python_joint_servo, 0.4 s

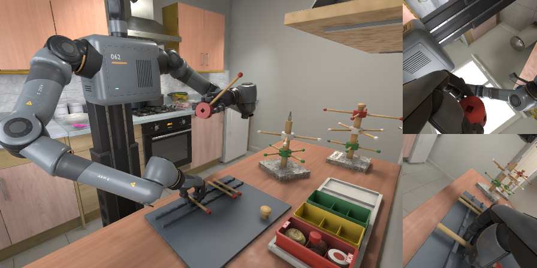R joints 28 40 -61 81 -81 35 109, 442 1 31, 2 19 -98, 16 97 19, 14, tips 17 31 124, 25 61 125, 6 62 124, -13 40 67. L joints 16 56 -28 102 -42 81 0, 425 85 340, 28 -95 -13, 96 28 8, 46, tips 17 -16 123, 26 -78 125, 6 -78 125, -14 -43 56. Torso joints 832. Base. Camera 872 -457 474, -62 72 -30, 76 65 0
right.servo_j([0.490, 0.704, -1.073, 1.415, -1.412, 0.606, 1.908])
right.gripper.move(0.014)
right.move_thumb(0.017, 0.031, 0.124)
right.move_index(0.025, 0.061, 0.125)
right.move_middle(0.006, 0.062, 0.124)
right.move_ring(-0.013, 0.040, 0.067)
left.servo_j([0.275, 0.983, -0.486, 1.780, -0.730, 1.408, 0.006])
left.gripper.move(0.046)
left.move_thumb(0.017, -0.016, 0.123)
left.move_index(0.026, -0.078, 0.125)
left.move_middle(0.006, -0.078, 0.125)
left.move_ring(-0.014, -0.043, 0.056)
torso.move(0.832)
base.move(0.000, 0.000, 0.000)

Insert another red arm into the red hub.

right.gripper.move(0.000)
right.move_thumb(0.017, 0.038, 0.124)
right.move_index(0.024, 0.056, 0.125)
right.move_middle(0.006, 0.057, 0.124)
right.move_ring(-0.013, 0.040, 0.066)
left.gripper.move(0.031)
left.move_thumb(0.021, -0.056, 0.110)
left.move_index(0.024, -0.054, 0.120)
left.move_middle(0.006, -0.056, 0.117)
left.move_ring(-0.013, -0.043, 0.056)
